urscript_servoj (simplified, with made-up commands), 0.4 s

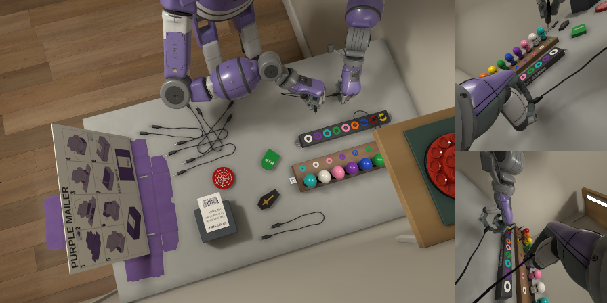R joints 60 31 -63 124 12 -58 17, 464 48 159, 51 9 -85, 46 81 36, 0, tips 14 37 125, 16 56 127, 6 45 64, -10 43 56. L joints 37 56 -40 116 35 -51 29, 445 199 37, 3 -4 -100, -93 36 -4, 0, tips 18 -35 106, 19 -56 108, 7 -44 68, -10 -41 61. Torso joints 468. Base. Camera 680 -398 1181, -20 12 -97, 47 88 1
right: servoj([1.0423, 0.5346, -1.1066, 2.1583, 0.2014, -1.0069, 0.3037])
right: rq_move(255)
right: set_thumb([0.014, 0.037, 0.125])
right: set_index([0.016, 0.056, 0.127])
right: set_middle([0.006, 0.045, 0.064])
right: set_ring([-0.010, 0.043, 0.056])
left: servoj([0.6466, 0.9758, -0.7042, 2.0234, 0.6153, -0.8909, 0.5058])
left: rq_move(255)
left: set_thumb([0.018, -0.035, 0.106])
left: set_index([0.019, -0.056, 0.108])
left: set_middle([0.007, -0.044, 0.068])
left: set_ring([-0.010, -0.041, 0.061])
set_torso([0.468])
set_base([0.000, 0.000, 0.0000])

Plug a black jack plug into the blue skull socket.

right: servoj([1.1374, 0.5576, -1.0995, 2.1670, 0.3982, -1.0155, 0.2418])
right: set_thumb([0.017, 0.058, 0.117])
right: set_index([0.020, 0.034, 0.118])
right: set_middle([0.006, 0.045, 0.063])
left: servoj([0.5765, 0.8557, -0.5322, 2.1133, 0.4044, -0.9629, 0.8572])
left: set_thumb([0.018, -0.043, 0.103])
left: set_index([0.020, -0.048, 0.103])
left: set_middle([0.007, -0.044, 0.066])
left: set_ring([-0.010, -0.042, 0.059])
set_base([0.000, 0.000, 0.0002])
